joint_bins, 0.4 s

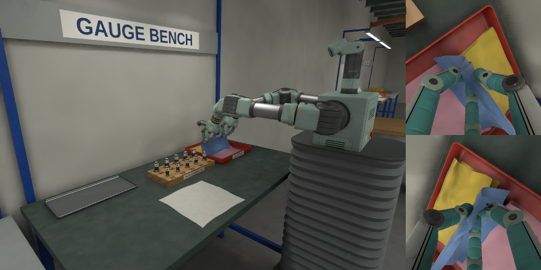R joints 95 14 -107 63 -124 70 39, 733 -94 958, 51 -1 -86, -86 0 -51, 5, tips 0 -8 146, 8 7 147, -9 8 147. L joints 95 15 -108 65 -123 68 39, 731 101 958, 51 -1 -86, 86 0 51, 5, tips 0 9 147, 9 -7 147, -8 -7 147. Torso joints 374. Base. Camera -192 1156 1372, 64 -72 -26, -75 -67 0

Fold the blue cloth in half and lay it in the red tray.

120 123 130 113 125 116 127 0 128 128 128 128 128 128 128 128 128 120 123 129 114 124 117 128 0 128 128 128 128 128 128 128 128 128 128 128 128 128
